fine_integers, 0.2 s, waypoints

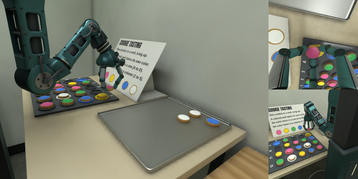R 333 76 70, 1 0 -100, -97 26 -1, 40, tips 0 -29 152, 24 14 152, -24 14 152. Base. Camera 91 -558 296, 48 81 -33, 87 -49 5
33251,7590,7040,-19094,24934,-109,3978,0,-2880,15182,2413,1393,15191,-2417,1395,15201,0,0,0

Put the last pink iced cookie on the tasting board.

31706,12755,6225,-20321,23975,40,2537,0,-2143,14957,1383,834,14802,-1335,764,14806,3,-2,3
